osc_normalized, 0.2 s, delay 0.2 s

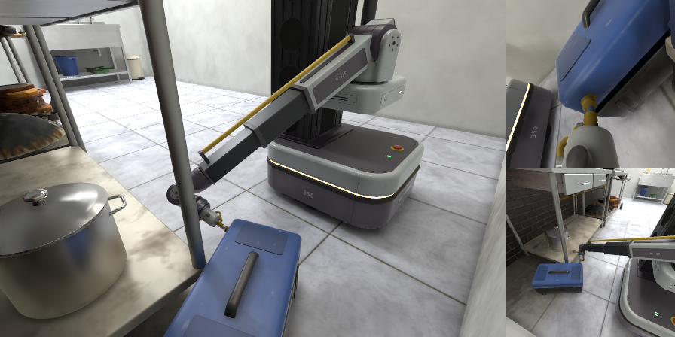R -2 -655 161, 89 24 -39, 2 -87 -50, 0. Camera 451 -1000 669, -63 62 -47, 71 70 -3

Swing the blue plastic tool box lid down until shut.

[-0.011, -0.006, -0.029, 0.010, -0.025, -0.010, -1.00]
